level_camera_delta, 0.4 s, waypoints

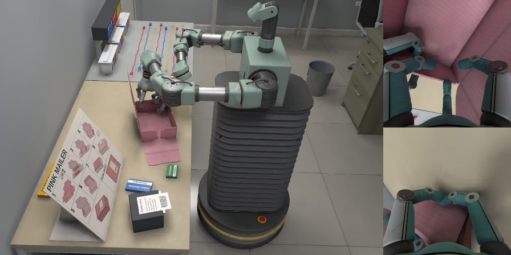R -140 1102 1474, -52 85 -10, 77 41 -49, 13, tips 0 -15 129, -4 -5 127, -19 10 131. L -192 1030 1417, -13 98 -12, -28 -15 -95, 46, tips 0 32 132, 27 -16 132, -26 -15 131. Base. Camera 1105, 2 64 77, 100 -3 0

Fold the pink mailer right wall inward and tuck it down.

R499501500500500500499t500495502i502507503m502500500 L501524499500500499502t500499500i500500500m499499503
